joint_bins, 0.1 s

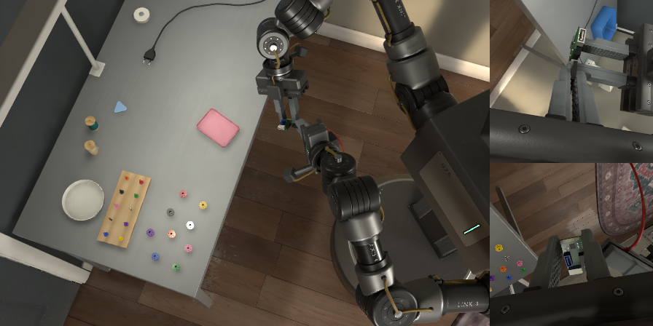R joints -1 124 16 118 -42 57 -63, 390 -348 281, 6 57 -82, -66 64 40, 24. L joints 98 -17 -56 83 -67 -3 6, 381 -305 302, -7 -82 -57, -5 -57 82, 5. Torso joints 591. Camera 691 89 1472, -12 -30 -95, -90 44 -2

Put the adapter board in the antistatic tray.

128 128 128 128 128 128 128 0 128 128 128 127 128 128 127 1 128
